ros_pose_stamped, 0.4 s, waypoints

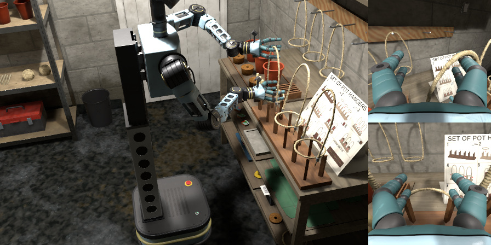R 614 -4 908, 100 0 -5, 0 -100 -1, 84, tips 18 -50 131, 19 50 131, -19 50 131, -19 -49 131. L 617 45 1116, 90 -43 5, -43 -90 -1, 98, tips 17 57 131, 19 -57 131, -19 -57 131, -19 57 131. Base. Camera -102 -1537 1931, 12 80 -59, 98 -19 -7
right_pose: {position: {x: 0.6135, y: -0.0043, z: 0.9080}, orientation: {x: -0.726, y: 0.001, z: -0.688, w: 0.003}}
right_gripper: {position: 0.0841}
right_thumb: {thumb_x: 0.0182, thumb_y: -0.0504, thumb_z: 0.1310}
right_index: {index_x: 0.0186, index_y: 0.0499, index_z: 0.1313}
right_middle: {middle_x: -0.0186, middle_y: 0.0499, middle_z: 0.1308}
right_ring: {ring_x: -0.0186, ring_y: -0.0490, ring_z: 0.1313}
left_pose: {position: {x: 0.6168, y: 0.0448, z: 1.1157}, orientation: {x: 0.671, y: -0.155, z: 0.709, w: 0.154}}
left_gripper: {position: 0.0980}
left_thumb: {thumb_x: 0.0172, thumb_y: 0.0571, thumb_z: 0.1310}
left_index: {index_x: 0.0186, index_y: -0.0571, index_z: 0.1311}
left_middle: {middle_x: -0.0186, middle_y: -0.0571, middle_z: 0.1313}
left_ring: {ring_x: -0.0186, ring_y: 0.0572, ring_z: 0.1312}
base: {forward: 0.0000, left: 0.0000, turn_left: 0.000}

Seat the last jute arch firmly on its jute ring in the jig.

right_pose: {position: {x: 0.6126, y: -0.0045, z: 0.9027}, orientation: {x: -0.724, y: 0.000, z: -0.689, w: 0.001}}
right_gripper: {position: 0.0843}
right_thumb: {thumb_x: 0.0183, thumb_y: -0.0500, thumb_z: 0.1313}
right_index: {index_x: 0.0186, index_y: 0.0501, index_z: 0.1313}
right_middle: {middle_x: -0.0186, middle_y: 0.0505, middle_z: 0.1304}
right_ring: {ring_x: -0.0186, ring_y: -0.0521, ring_z: 0.1311}
left_pose: {position: {x: 0.6164, y: 0.0442, z: 1.1223}, orientation: {x: 0.672, y: -0.150, z: 0.707, w: 0.159}}
left_gripper: {position: 0.0982}
left_thumb: {thumb_x: 0.0206, thumb_y: 0.0571, thumb_z: 0.1320}
left_index: {index_x: 0.0186, index_y: -0.0575, index_z: 0.1311}
left_middle: {middle_x: -0.0186, middle_y: -0.0570, middle_z: 0.1313}
left_ring: {ring_x: -0.0186, ring_y: 0.0567, ring_z: 0.1310}
base: {forward: 0.0002, left: 0.0001, turn_left: 0.000}
